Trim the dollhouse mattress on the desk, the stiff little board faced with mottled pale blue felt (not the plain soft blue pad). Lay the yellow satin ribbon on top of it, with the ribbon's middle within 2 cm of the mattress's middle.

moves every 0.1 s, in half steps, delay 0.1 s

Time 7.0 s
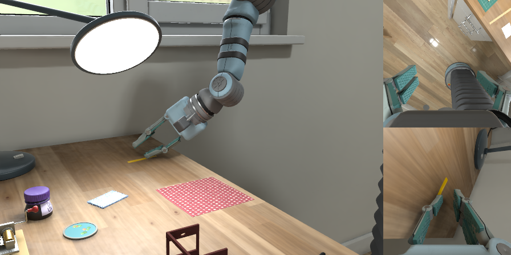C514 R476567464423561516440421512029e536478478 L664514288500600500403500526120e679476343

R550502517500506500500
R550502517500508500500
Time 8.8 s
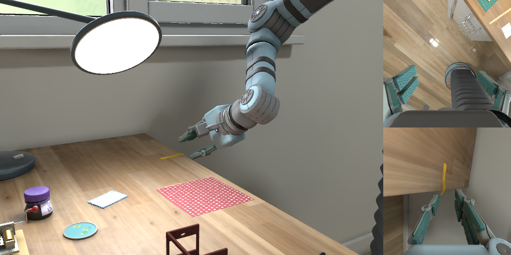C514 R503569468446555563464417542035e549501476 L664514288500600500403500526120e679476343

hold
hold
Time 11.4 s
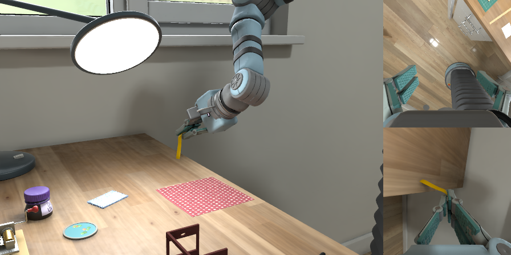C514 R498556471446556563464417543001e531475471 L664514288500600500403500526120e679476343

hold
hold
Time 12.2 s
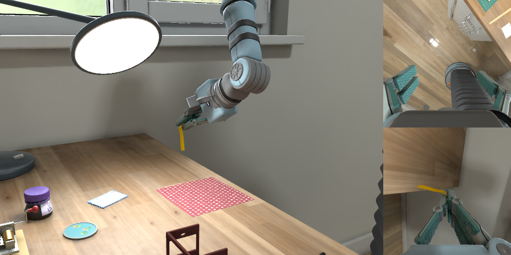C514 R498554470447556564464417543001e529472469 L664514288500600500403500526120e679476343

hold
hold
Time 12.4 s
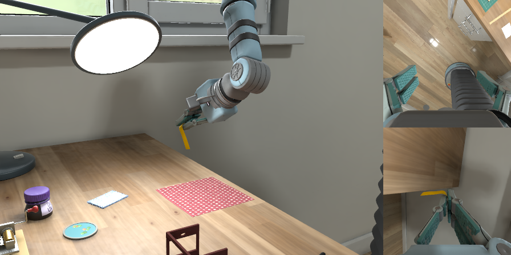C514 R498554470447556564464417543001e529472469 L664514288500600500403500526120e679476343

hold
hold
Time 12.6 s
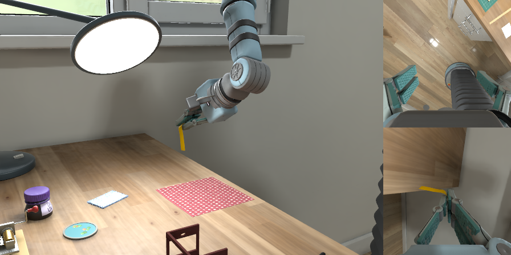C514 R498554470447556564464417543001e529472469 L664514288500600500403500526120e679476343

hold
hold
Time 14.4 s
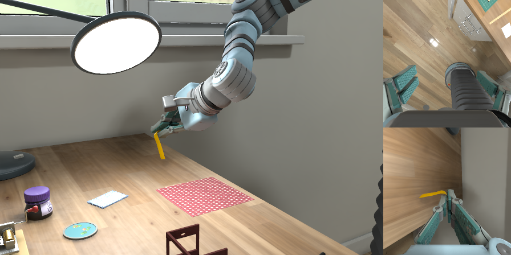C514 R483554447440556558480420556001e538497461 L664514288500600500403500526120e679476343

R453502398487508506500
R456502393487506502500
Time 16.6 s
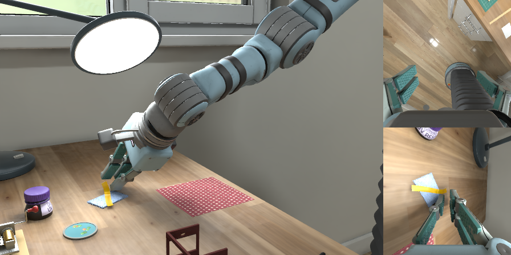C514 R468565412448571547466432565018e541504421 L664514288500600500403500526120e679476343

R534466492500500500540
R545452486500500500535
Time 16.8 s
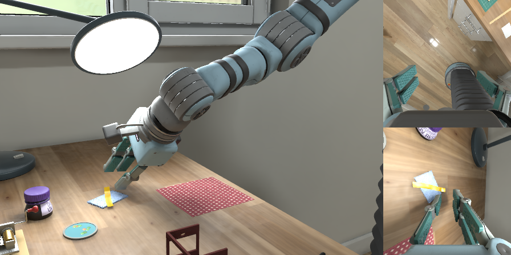C514 R471561411447571547466432565042e542506426 L664514288500600500403500526120e679476343

R550440482
R550434478
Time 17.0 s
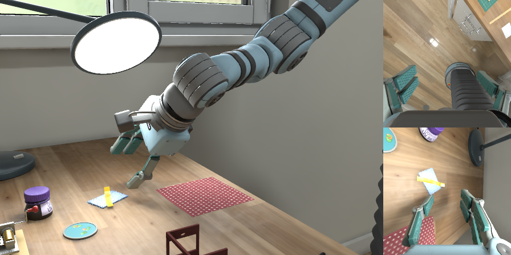C514 R477555409447571546466432565061e542507431 L664514288500600500403500526120e679475343

R540436481
R529448483
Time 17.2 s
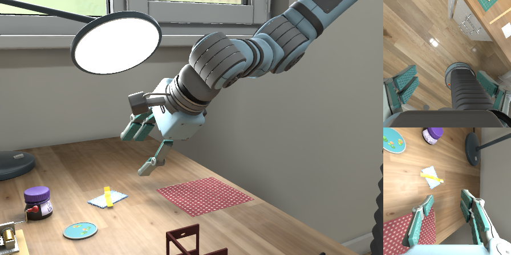C514 R481550407447571546466432565061e541507432 L664514288500600500403500526120e679475343

R516470491
hold
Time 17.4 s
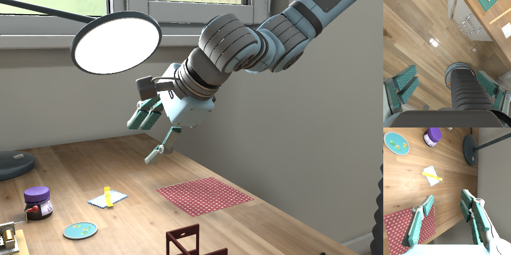C514 R483545405447571547466432565061e541506432 L664514288500600500403500526120e679476343

R500498500
hold
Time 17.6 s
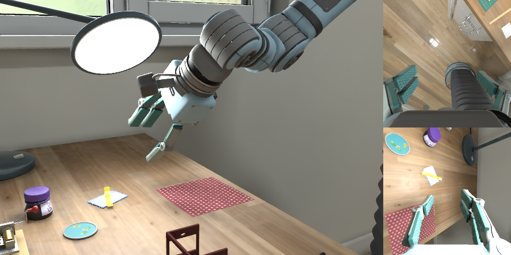C514 R483544405447571547466432565061e541506432 L664514288500600500403500526120e679476343

hold
R502500500
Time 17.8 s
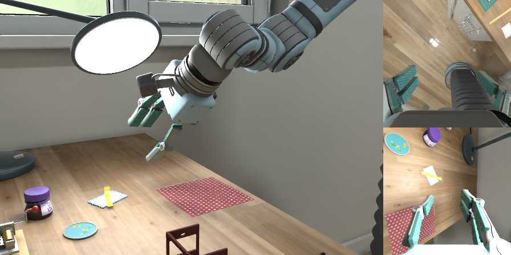C514 R483544405448571547466432565061e541506432 L664514288500600500403500526120e679476343

hold
hold
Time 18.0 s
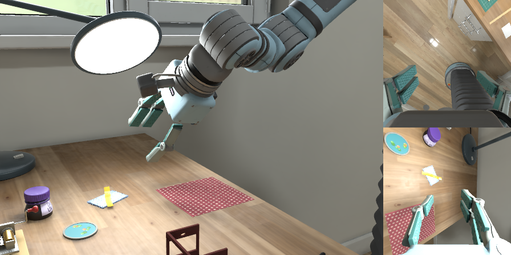C514 R483544405448571547466432565061e541506432 L664514288500600500403500526120e679476343

hold
hold
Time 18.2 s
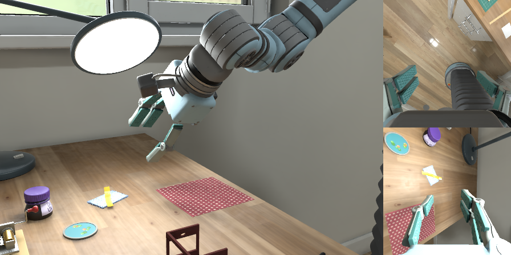C514 R483544405448571547466432565061e541506432 L664514288500600500403500526120e679476343

hold
hold
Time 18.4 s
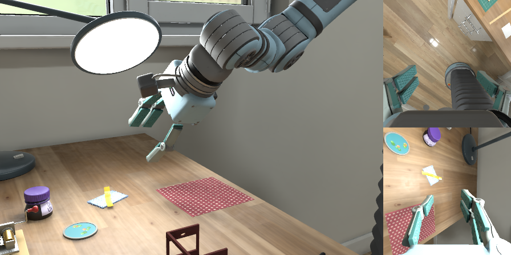C514 R483544405448571547466432565061e541506432 L664514288500600500403500526120e679476343

done
